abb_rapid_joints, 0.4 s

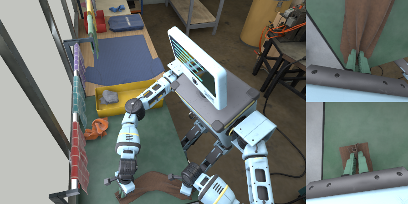R joints 109 -2 -87 57 -111 73 -121, 641 58 21, 28 12 -95, 4 -99 -11, 9. L joints 101 55 -84 134 -105 91 -158, 367 215 18, 0 0 -100, -83 -56 0, 9. Torso joints 367. Base. Camera 714 411 1086, -38 -55 -75, -83 55 2
T_ROB_R: MoveAbsJ [109.5,-1.7,-86.7,56.7,-111.2,73.0,-121.3], vmax, fine, tool0;
T_ROB_R: g_MoveTo 9.1;
T_ROB_L: MoveAbsJ [100.8,55.4,-83.9,133.9,-104.5,90.6,-157.8], vmax, fine, tool0;
T_ROB_L: g_MoveTo 8.7;
Set_torso [367.1];
Set_base [0.0,0.0,0.0];

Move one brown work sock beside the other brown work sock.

T_ROB_R: MoveAbsJ [109.7,-1.9,-86.6,56.4,-111.0,73.2,-121.4], vmax, fine, tool0;
T_ROB_R: g_MoveTo 46.2;
T_ROB_L: g_MoveTo 47.8;
Set_base [-0.1,0.2,0.0];
